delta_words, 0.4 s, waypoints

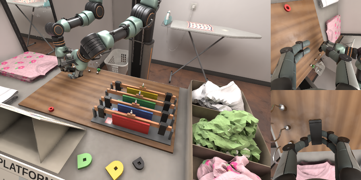R -394 502 772, 10 99 -8, -26 -5 -97, 18, tips 0 -17 144, 12 18 146, -12 18 146. L -291 385 585, -64 69 33, -49 -70 52, 31, tips 0 25 146, 12 -24 147, -12 -24 147. Base. Camera 1397, 4 64 76, 100 -6 0

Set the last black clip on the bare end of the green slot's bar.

R right 37 up 27 near 90 tipnear 11 cw 16 tipright 19 close 15t500520490i500482493m500483494 L near 1 close 1t500499500i500500500m500500500 B500500500
